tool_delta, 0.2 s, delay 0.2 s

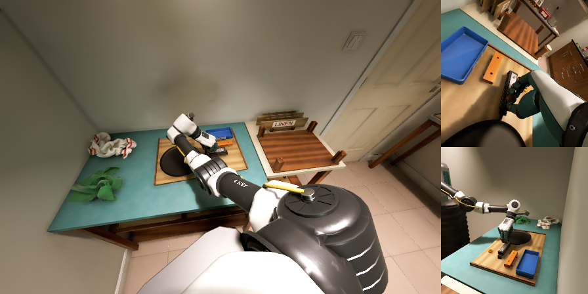R -58 619 547, 0 100 0, 100 0 2, 17, tips 15 30 124, 24 62 125, 6 61 124, -10 40 58, -22 40 52. Base. Head -38 47. Camera 1493, 1 74 67, 100 -1 0

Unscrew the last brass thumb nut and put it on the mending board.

R500501500500500410485t502514496i499494498m500495498r500500499l500500500 B500500500 E501500
